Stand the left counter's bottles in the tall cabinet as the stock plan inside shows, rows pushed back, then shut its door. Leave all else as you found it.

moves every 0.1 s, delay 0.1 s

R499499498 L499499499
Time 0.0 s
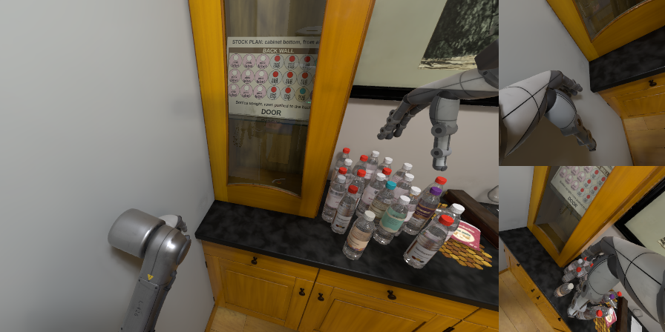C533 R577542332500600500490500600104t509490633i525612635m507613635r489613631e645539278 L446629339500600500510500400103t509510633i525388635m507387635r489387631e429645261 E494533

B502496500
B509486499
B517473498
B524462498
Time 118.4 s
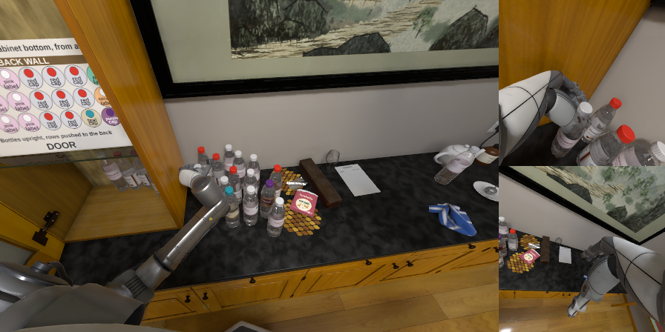C545 R610538299500600500528500596104t509490633i525612635m507613635r489613631e654535223 L446645391510555583599500487025t515471634i526429636m507429635r489457571e423642275 E516545

Lt500496499i500504499m500502499
Lt501486497i499508498m500505498r500500498
Lt502477493i499512497m500508496r500500497
Lt502476492i498513496m499509496r500500497
L499497499t502476492m499510496r500500497
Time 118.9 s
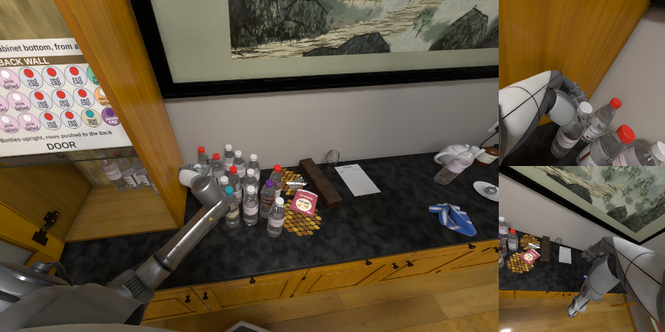C545 R610538299500600500528500596104t509490633i525612635m507613635r489613631e654535223 L446645391510555583599500487022t515469634i526430636m507431635r489457569e423642275 E516545

L499494499t502477493i498513496r500500497
L499491499t502478493r500500497
L499489499t502477493r500500497
L499491499t502477493r500499497
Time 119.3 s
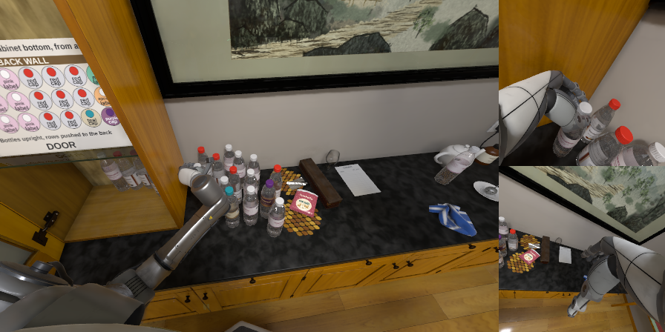C545 R610538299500600500528500596104t509490633i525612635m507613635r489613631e654535223 L446643391510555583599500488022t515469634i526430635m506432635r489457566e423642275 E516545

L499494498t502477492r500499497
Lt502477492r500499497
Lt502477493m500509497
L499498499t502477493i498513496r500499498
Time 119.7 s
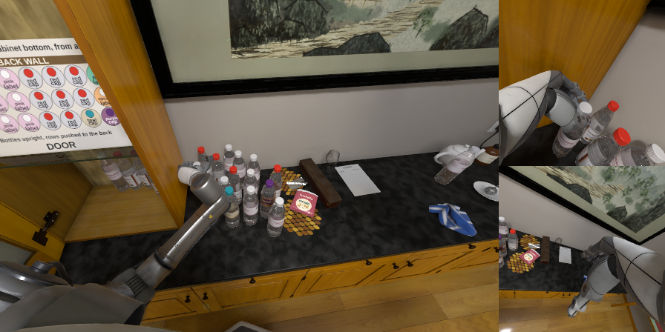C545 R610538299500600500528500596104t509490633i525612635m507613635r489613631e654535223 L446641391510555583599500487022t515469634i526430635m506432635r489455562e423642275 E516545

Lt502477493
L499497499t502477492r500498499
Lt502477492
Lt502477492
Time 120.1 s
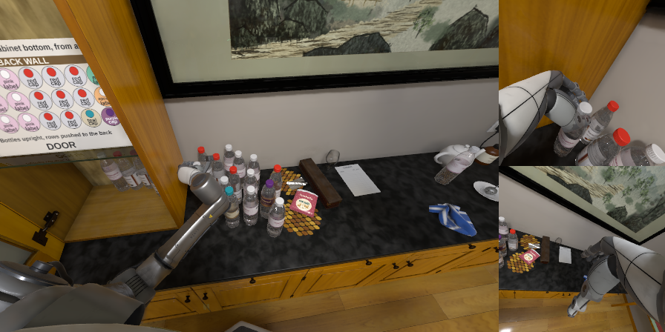C545 R610538299500600500528500596104t509490633i525612635m507613635r489613631e654535223 L446641391510555583599500487022t515469634i526430635m506432635r489454560e423642275 E516545

L499498498t502477493
Lt501478493
Lt501478493
L499498492501499500500t501477493
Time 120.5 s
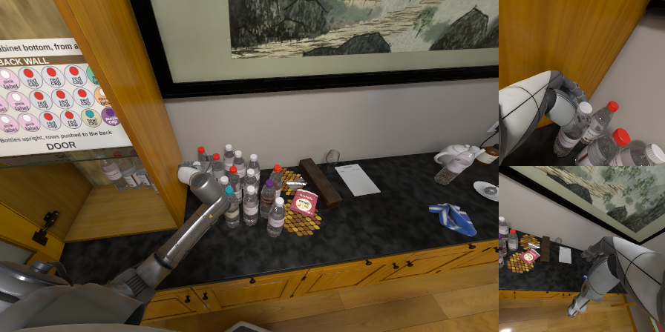C545 R610538299500600500528500596104t509490633i525612635m507613635r489613631e654535223 L446641391510555583599500487022t515469634i526430635m506432635r489453560e423642275 E516545

L500497479501497500500t501477493e502504489
L499497465500494500500t501477493e503506480
L498497453500492500500t501477493e506507471
L497496446500492500500t501477493e507507465
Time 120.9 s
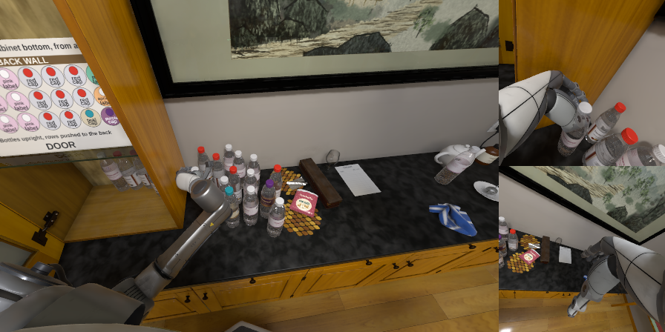C545 R610538299500600500528500596104t509490633i525612635m507613635r489613631e654535223 L445640380505554584600500493022t515469634i526430635m506432635r489453560e424644270 E516545

L495497445500491500500t501477492e506506463
L490497446500491500500t501477492e503504462
L485497448501491500500t501477492e499502461
L479498452501491500500t501477492e495499462
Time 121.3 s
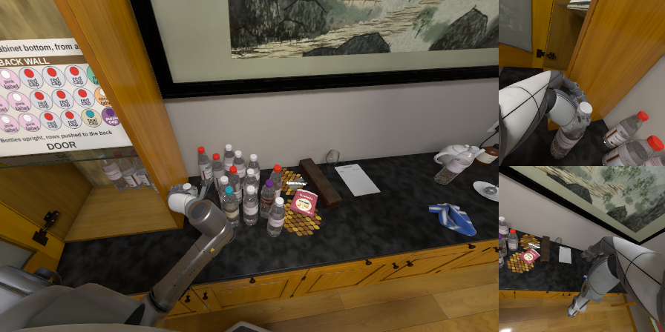C545 R610538299500600500528500596104t509490633i525612635m507613635r489613631e654535223 L442639358495554584600500506022t515469634i526430636m506432635r489453560e426646254 E516545

L472498459500491500500t501477493e492497466
L466497468500492500500t501478493e488495472
L461497479500492500500t501478493e488495478
L456498490500492500500t501477492e495497484
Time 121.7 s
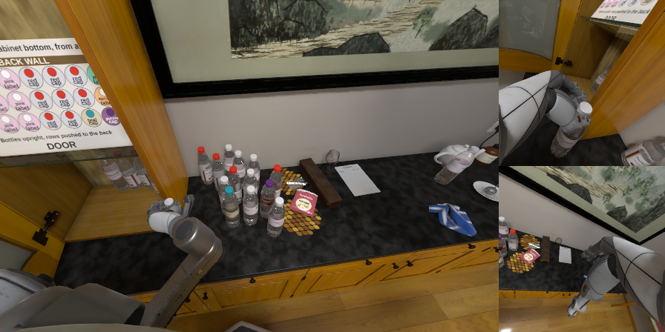C545 R610538299500600500528500596104t509490633i525612635m507613635r489613631e654535224 L430639342485554583598499518022t515469634i526430636m506432635r489453560e422645239 E516545

L451498500500492501500t501477492e498498492
L449498507500492501500t501477492e491498503
L448498513501492500500t501477493e485497512
L447498516501492500500t501478493e483497518
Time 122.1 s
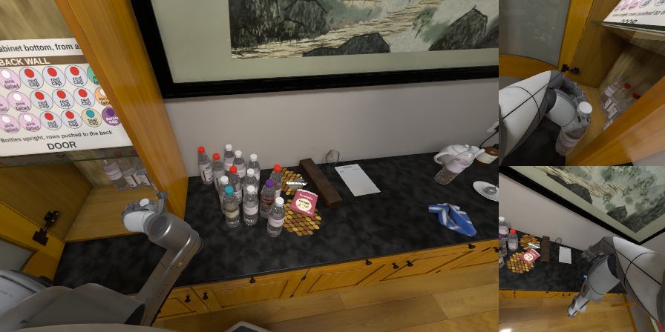C545 R610538299500600500528500596104t509490633i525612635m507613635r489613631e654535224 L409639343476554581596500528022t515469634i526430635m506432635r489453560e418643235 E516545

L447498518500492501500t501478493e483497521
L448498519500492501500t501477493e483496523
L450498519501492500500t501477493e483495524
L450498519501492500500t501477493e483495525
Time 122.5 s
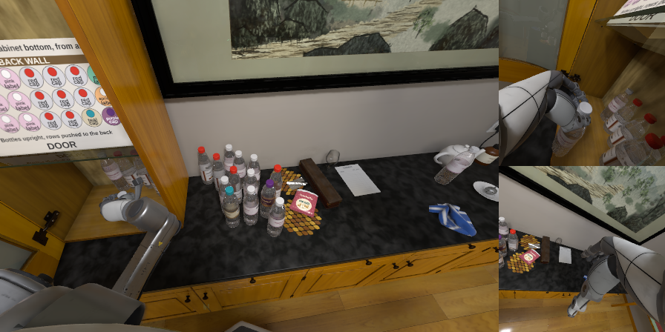C545 R610538299500600500528500596104t509490633i525612635m507613635r489613631e654535224 L386639352467554578592500539022t515469634i526430635m506432635r489453560e411642242 E516545

L449498521500492501500t501477492e484494528
L449498521500492501500t501477492e485493530
L450497521500491500500t501477492e486491532
L451497523501491500500t501477493e487490535
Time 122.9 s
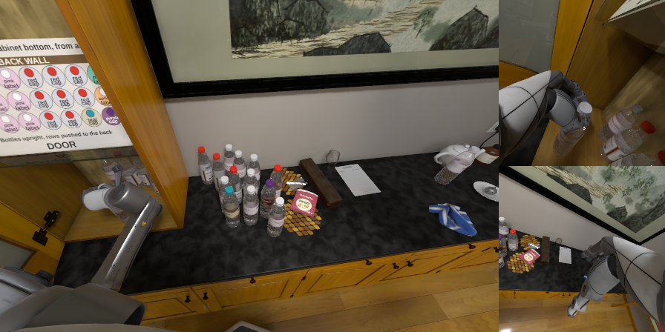C545 R610538299500600500528500596104t509490633i525612635m507613635r489613631e654535223 L365639361458554573587500549022t515469634i526430636m506432635r489453560e404639253 E516545

L452497525501490500500t500478493e489489539
L453497525500489501500t500478493e490487543
L454497527500489501500t500477493e491484546
L454495528500489500500t500477493e492481548
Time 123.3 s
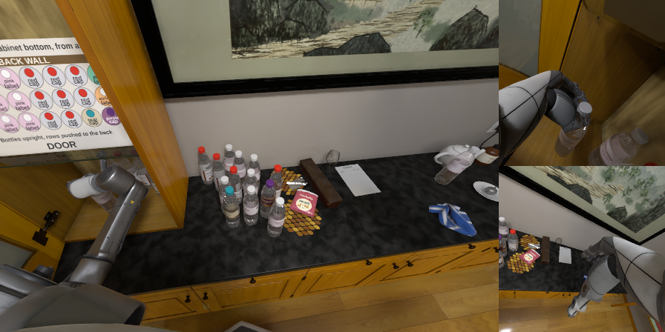C545 R610538299500600500528500596104t509490633i525612635m507613635r489613631e655535223 L343639372448553566579500562022t515469634i526430635m506432635r489453560e399634268 E516545

L455494528500489500500t500477492e493477551
L458493529501491500500t500477492e494473550
L463494530501493501500t500477492e496471548
L470496529t500477492
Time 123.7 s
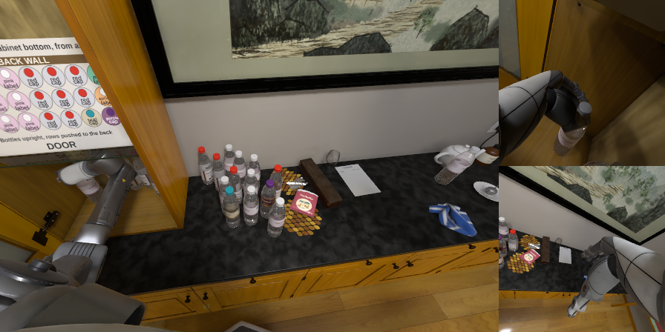C545 R610538299500600500528500596104t509490633i525612635m507613635r489613631e655535223 L324638384439553558569500573022t515469634i526430635m506432635r489453560e396625288 E516545

L477498526t500478493
L483498522t500478493
L487498517t500478493
L490498513t500478493
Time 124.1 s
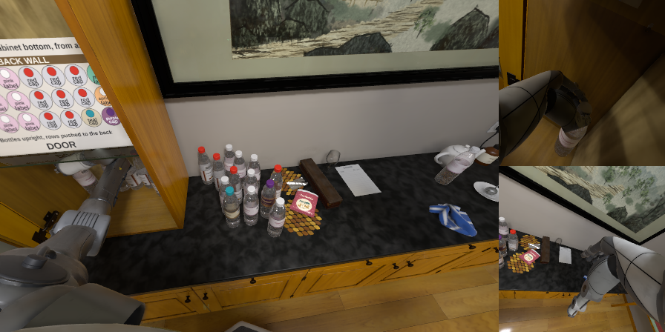C545 R610538299500600500528500596104t509490633i525612635m507613635r489613631e655535223 L314639395437553557567500574022t515469634i526430636m506432635r489453560e396614304 E516545

L492499510t500477493i498514496
L493497508t500477493
L495497506t500477493
L498498504t500477493i498513496
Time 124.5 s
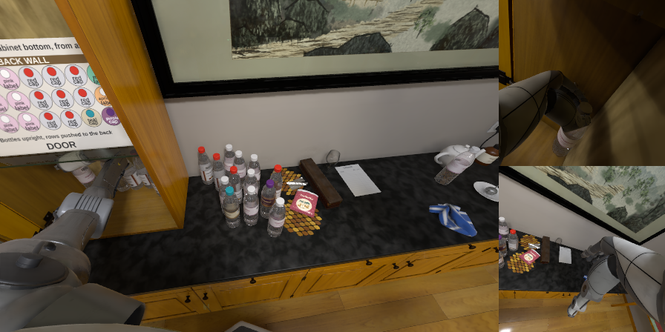C545 R610538299500600500528500596104t509490633i525612635m507613635r489613631e655535223 L310640400437553557567500574022t515469634i526430636m506432635r489453560e397607312 E516545

L500500500t500477493
L501501499t500488497i499507498m500504498
Lt500500499i500501500m500501500
Lt500501500i500499500m500499500
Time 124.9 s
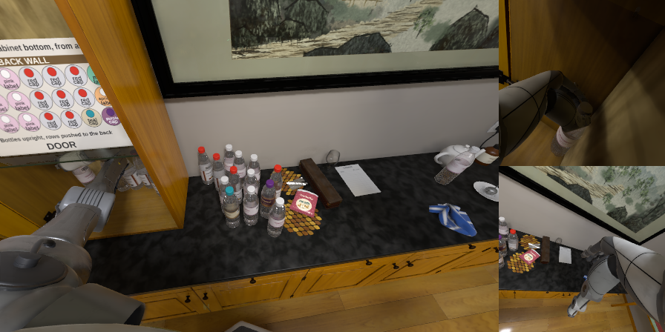C545 R610538299500600500528500596104t509490633i525612635m507613635r489613631e654535223 L309641402437552557568500574023t515470634i526430636m507432635r489453560e398605316 E516545

hold
Lt500500501i500499500m500499500
Lt500501500i500499500m500499500
L500499498t499504500i499495500m500495500
Lt499507499i499491499m500490500r500502505
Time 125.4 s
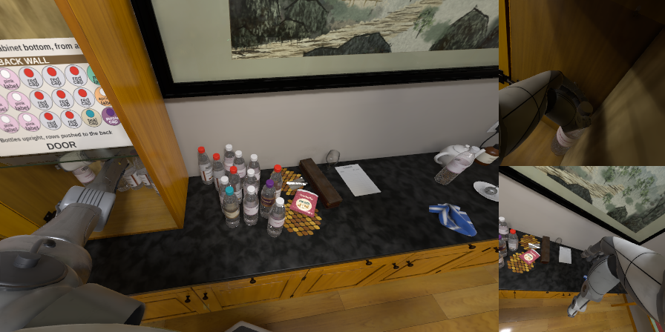C545 R610538299500600500528500596104t509490633i525612635m507613635r489613631e654535223 L310641402437553557567500574027t515472635i526428636m507430635r489453560e398605316 E516545

Lt499505500i499491499r500503507
Lm500496500r500502508
Li500499500r500501506
Lt500499500i500502500r500500504
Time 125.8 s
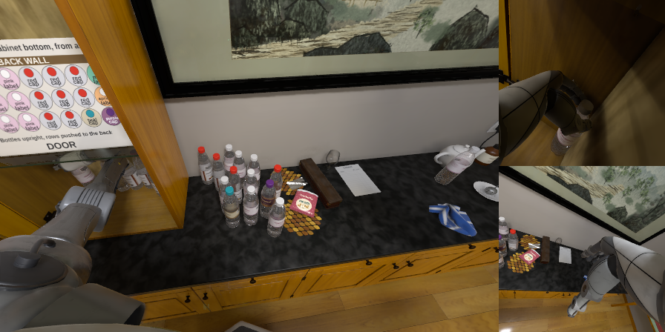C545 R610538299500600500528500596104t509490633i525612635m507613635r489613631e654535223 L309641402437553557568500574042t514478634i525419635m507420635r489456567e398605316 E516545

Li500503500
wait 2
Lr500501501
hold
L502498497
hold
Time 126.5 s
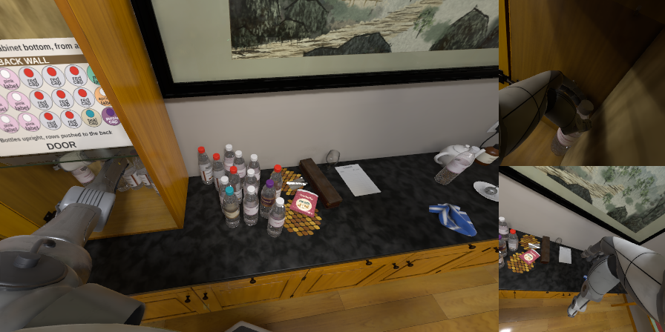C545 R610538299500600500528500596104t509490633i525612635m507613635r489613631e654535223 L309641402437553557567500574039t514477634i525421635m507421635r489457571e398605316 E516545

hold
hold
L509496492
L519494484500502500500
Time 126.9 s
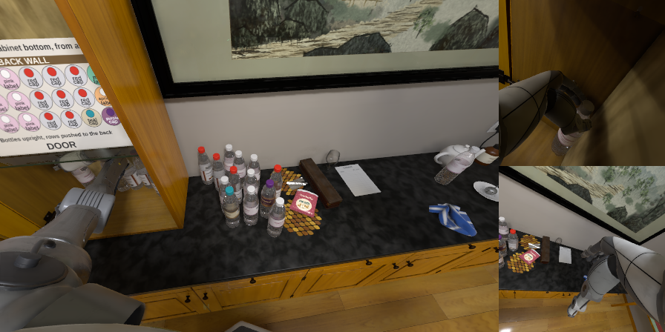C545 R610538299500600500528500596104t509490633i525612635m507613635r489613631e654535223 L310641401437553557567500574039t514477634i525421635m507421635r489457572e398606315 E516545

L530494474500505500500
L538494468500507500500
L543496465501509500500e499535446
L545497465501510501500e501530446
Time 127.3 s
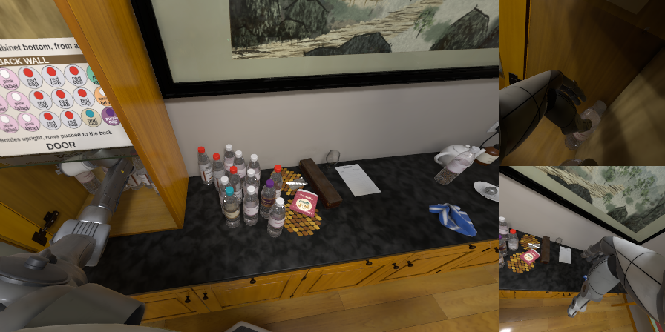C545 R610538299500600500528500596104t509490633i525612635m507613635r489613631e655535223 L322639392441553561572500569039t514477634i525421635m507421635r489457572e396620297 E516545

L546499466500511501500e504526449
L546500467500511500500e506522452
L546499468501510500500e507518454
L547499468501510501500e509515456
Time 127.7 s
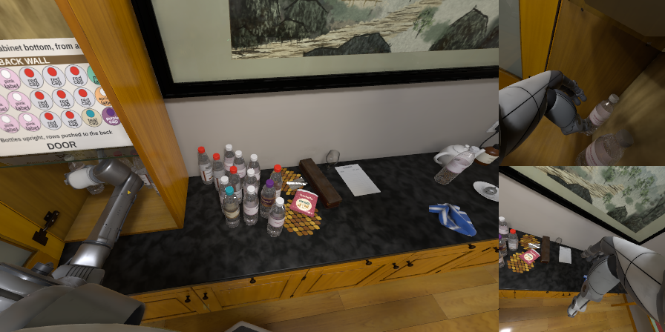C545 R610538299500600500528500596104t509490633i525612635m507613635r489613631e654535223 L342638378451552570582500557039t514477634i525421635m507421635r489457572e397632274 E516545

L547500469500510501500e511513459
L548499471500510500500e512511463
L549499473501509500500e513509467
L550499475501508500500e515508470
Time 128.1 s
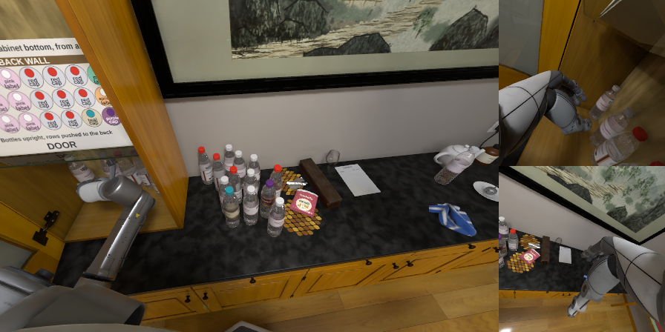C545 R610538299500600500528500596104t509490633i525612635m507613635r489613631e654535224 L363637366462552577589500545039t514477634i525421635m507421635r489457572e401638256 E516545

L551500476500508500500e516507473
L551500476500508500500e517507475
L551499477501508500500e518506477
L551499478501508500500e518505479
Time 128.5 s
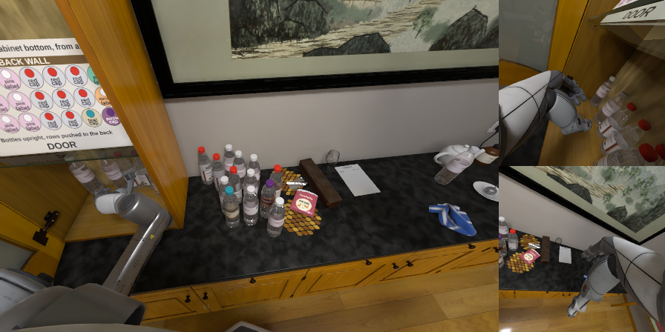C545 R610538299500600500528500596104t509490633i525612635m507613635r489613631e654535224 L385637356470551581594500534039t514477634i525421635m507421635r489457572e408641244 E516545

L552499480500508500500e519504482
L553499482500508499500e520504486
L553499486501507499500e521505490
L554500490501507500500e522505495
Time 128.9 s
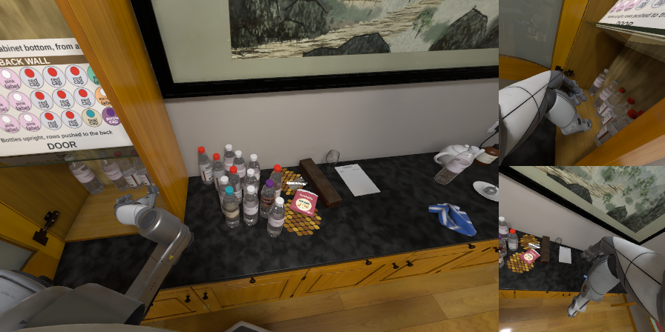C545 R610538299500600500528500596104t509490633i525612635m507613635r489613631e654535224 L408636347480551584597500524039t514477634i525421635m507421635r489457572e416643236 E516545

L555499494501508500500e514504505
L555499496500508499500e508504513
L555500499500507499500e515505515
L555499501500507500500e525506514
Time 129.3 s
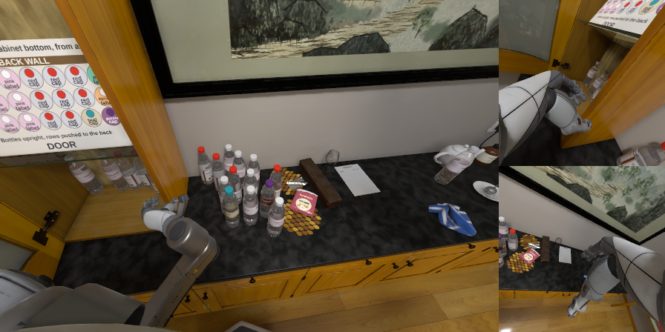C545 R610538299500600500528500596104t509490633i525612635m507613635r489613631e654535224 L431636344488550586599500514039t514477634i525421635m507421635r489457572e422645237 E516545

L555499501500507500500e528506512
L556499501501508499500e529505512
L556499502501508499500e530504512
L555499502500507500500e531503513
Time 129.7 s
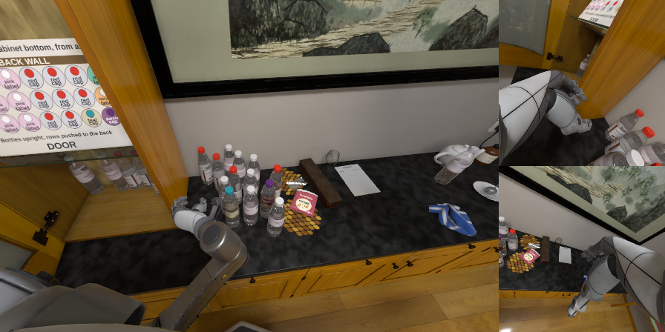C545 R610538299500600500528500596104t509490633i525612635m507613635r489613631e654535224 L456636345496549587600500504039t514477634i525421635m507421635r489457572e434647242 E516545

L555499501500507500500e531501513
L555498501501507499500e531500513
L555498501501507499500e528499518
L553498501500506499500e522498527
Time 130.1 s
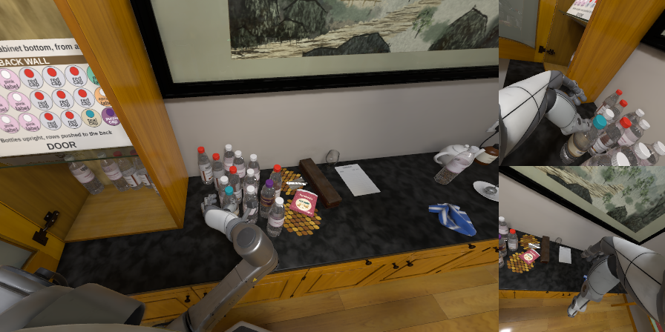C545 R610538299500600500528500596104t509490633i525612635m507613635r489613631e654535224 L480635346504549587600500495039t514477634i525421635m507421635r489457572e447648247 E516545

L544498501500505500500e516498530
L532498501500504500500e511498527
L517499501e506498517
L505499500
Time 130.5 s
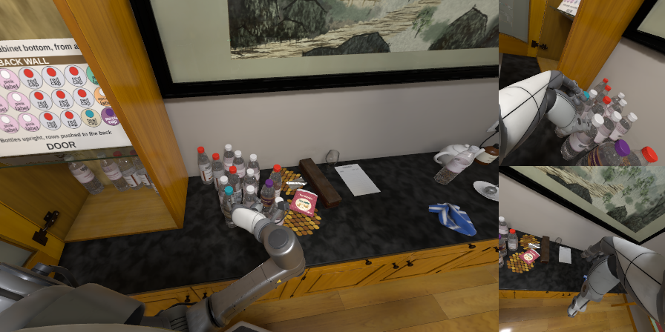C545 R610538299500600500528500596104t509490633i525612635m507613635r489613631e653535224 L500635346510548587599501489039t514477634i525421635m507421635r489457572e454647258 E516545

hold
hold
hold
hold
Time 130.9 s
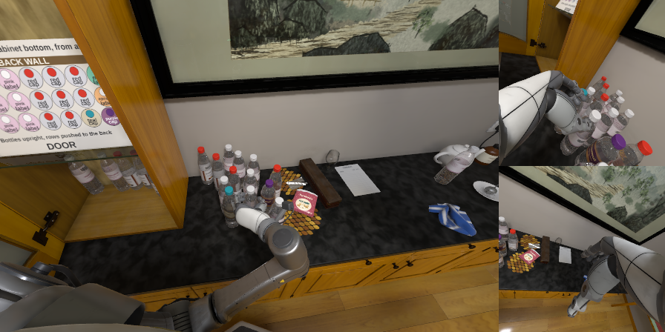C545 R610538299500600500528500596104t509490633i525612635m507613635r489613631e654535224 L501635346511548587599500488039t514477634i525421635m507421635r489457572e455647260 E516545

L498500500
L497501500
L497500500
hold
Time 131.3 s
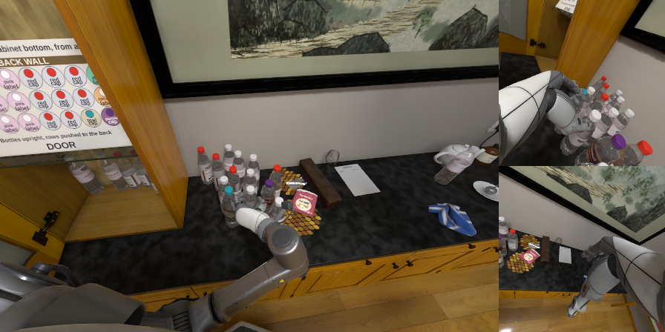C545 R610538299500600500528500596104t509490633i525612635m507613635r489613631e654535224 L501635346511548587599500488039t514477634i525421635m507421635r489457572e455647260 E516545

hold
L499507510
L499514522
L499518529
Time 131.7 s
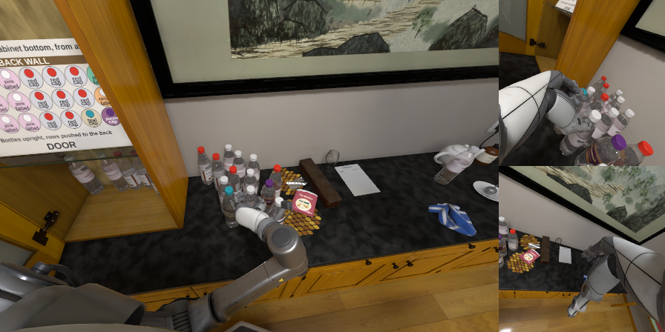C545 R610538299500600500528500596104t509490633i525612635m507613635r489613631e654535224 L501636348511548587599500488039t514477634i525421635m507421635r489457572e455647261 E516545

L498518529t500498500m500501500e499498517
L498514522t500497499e498498515
L498509513t501490498i500504500m500504499r500499498
L498503505t500499500i500502500m500501500r500499500
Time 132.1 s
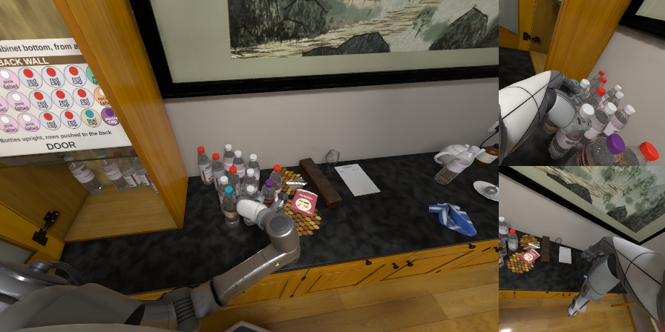C545 R610538299500600500528500596104t509490633i525612635m507613635r489613631e654535224 L501644360510548587599500488038t514476634i525421635m507422635r489457572e454646267 E516545

L499500501t500495500i500502500m500502500r500500499
Lt499504501m500499501r500500501
Lt500501500m500501500
Li500504500m500504500
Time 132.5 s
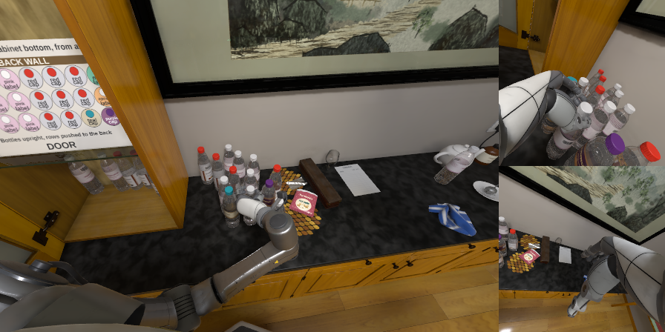C545 R610538299500600500528500596104t509490633i525612635m507613635r489613631e654535224 L501645362511548587599500488031t515472634i525424635m507424635r489456571e454646268 E516545

Li500508500m500508500
hold
Lt501493499i500500499m500501499r500500499
Lt501485497i500502499m500502498r500500497
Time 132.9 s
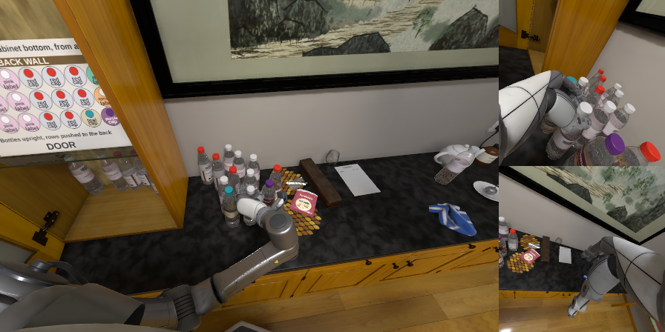C545 R610538299500600500528500596104t509490633i525612635m507613635r489613631e654535224 L501645362511548587599500488027t515474634i525429635m507430635r489456571e454646268 E516545

Lt502477494i499506498m500506497
Lt501480494i499510497m500508496r500500497
Lt501481494i498513496m499510496r500500497
L498497499t501482494m499511496r500500497
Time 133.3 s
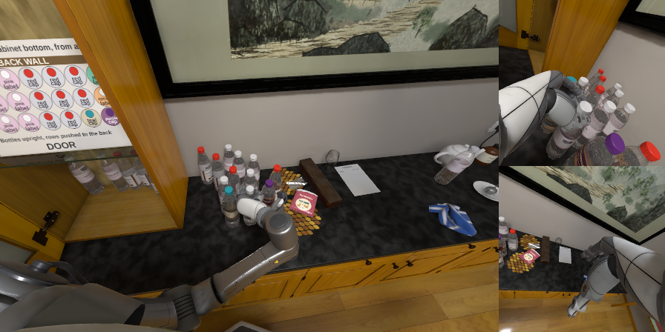C545 R610538299500600500528500596104t509490633i525612635m507613635r489613631e654535224 L501645362511548587599500488023t516468633i525427635m507429634r489456568e454646268 E516545

L498494499t501481494m499510497r500500497
L498490499t501481494m500509497r500499497
L499488499t501480494i499511497m500508497r500499497
Lt501480494r500499497
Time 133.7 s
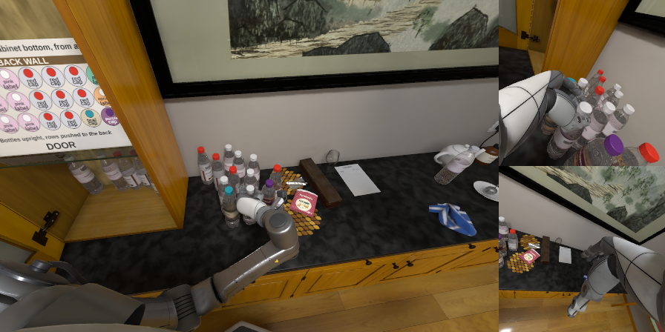C545 R610538299500600500528500596104t509490633i525612635m507613635r489613631e654535223 L501643361511549587599500488023t515469634i525429635m506431634r489456565e455646268 E516545

L499495498t501480494r500499497
Lt501479494
Lt501479494r500499499
Lt500479493
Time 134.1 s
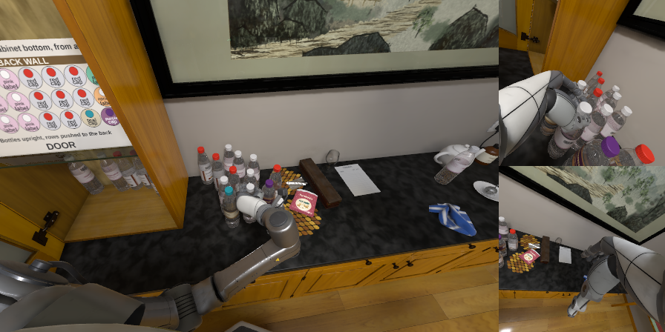C545 R610538299500600500528500596104t509490633i525612635m507613635r489613631e654535224 L501641361511549587599500488023t515469634i525429635m506431634r489454561e455645268 E516545

Lt500479493
Lt500479493
Lt500480493
Lt500480493
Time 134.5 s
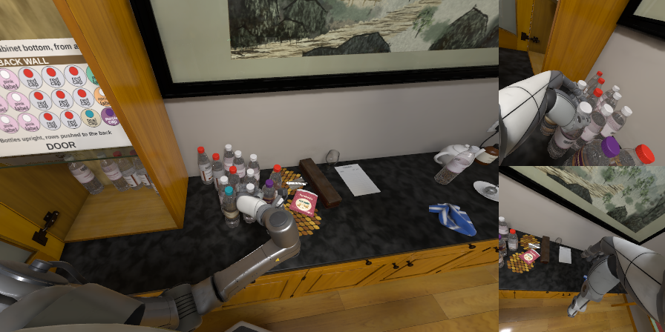C545 R610538299500600500528500596104t509490633i525612635m507613635r489613631e654535223 L501641361511549587599500488023t515469634i525429635m506431634r489454561e455645268 E516545

Lt500480493
L496498490t500480493
L493499477t500480493
L485499467500501499500t499480494e483505478
